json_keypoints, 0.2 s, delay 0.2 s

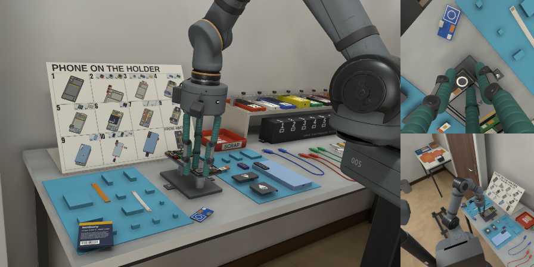R 386 -259 73, 1 0 -100, 96 26 1, 36. Base. Camera 647 439 390, -34 -89 -30, -94 32 10
{"arm": {"points": [385.6, -259.1, 193.2, 359.4, -266.7, 73.0, 413.2, -252.1, 73.3]}, "base": [0.0, 0.0, 0.000]}

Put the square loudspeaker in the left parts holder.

{"arm": {"points": [385.5, -259.1, 194.2, 353.4, -268.4, 74.0, 419.2, -250.4, 74.4]}, "base": [0.1, 0.0, 0.000]}
